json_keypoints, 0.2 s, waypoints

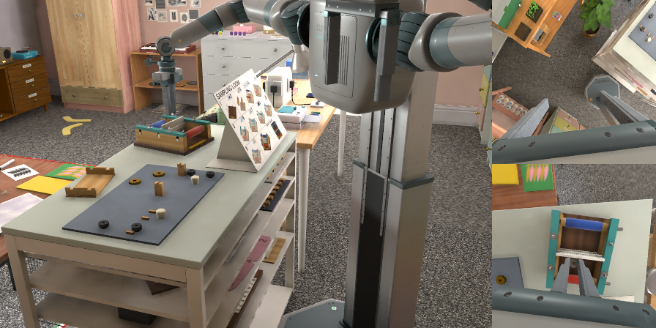R 344 -771 142, 0 0 -100, -84 -54 -1, 20. L 384 418 496, 0 0 -100, 0 -100 0, 128. Base. Camera 923 1087 698, -41 -83 -38, -89 45 -2
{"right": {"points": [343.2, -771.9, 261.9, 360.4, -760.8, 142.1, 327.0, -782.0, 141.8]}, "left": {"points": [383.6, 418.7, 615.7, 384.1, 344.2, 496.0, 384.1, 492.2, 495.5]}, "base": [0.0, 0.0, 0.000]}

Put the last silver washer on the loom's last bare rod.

{"right": {"points": [305.9, -841.7, 266.6, 314.9, -836.7, 146.7, 298.0, -847.4, 146.6]}, "left": {"points": [383.7, 418.9, 615.6, 384.1, 344.3, 495.9, 384.1, 492.3, 495.2]}, "base": [0.0, 0.2, 0.000]}
